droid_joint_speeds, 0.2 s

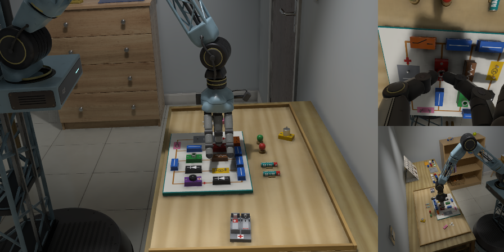R joints 12 40 -1 111 2 29 77, 662 -146 66, 0 0 -100, -5 -100 0, 7, tips 0 -17 174, 30 124 158, 0 13 176, -30 124 157. Torso joints 488. Base. Camera 578 -1379 708, -1 90 -43, 100 -2 -6

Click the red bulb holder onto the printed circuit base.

[0.00, 0.00, 0.00, 0.00, 0.00, 0.00, 0.00, 0.99, 0.000, -0.040, 0.016, 0.000, 0.012, -0.012, 0.000, 0.074, 0.028, 0.000, 0.014, -0.012, 0.000, 0.000, 0.000, 0.00]
